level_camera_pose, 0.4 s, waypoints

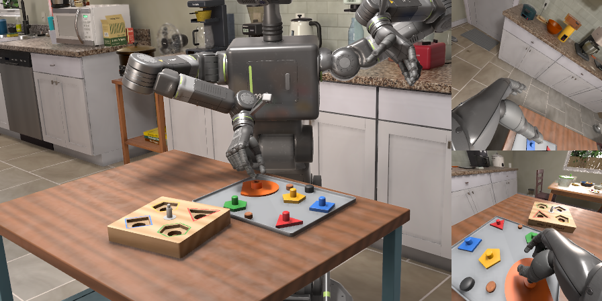R 57 528 1543, 41 84 -35, -59 -4 -80, 18, tips 15 24 125, 15 69 126, 6 44 74, -10 40 66, -22 39 59. L 407 255 1505, -42 53 -73, -90 -36 25, 96, tips 15 12 123, 21 -106 124, 4 -106 125, -13 -107 122, -28 -104 102. Base. Camera 595, -2 29 96, 100 6 0
R514632636541584465441496420018t500500500i500500500m500500500r500500500l500500500 L602564626458553427410464525096t500500500i500500500m500500500r500500500l500500500 B500500500

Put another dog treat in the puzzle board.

R528634644544585471450497413017m500500499 B501500500
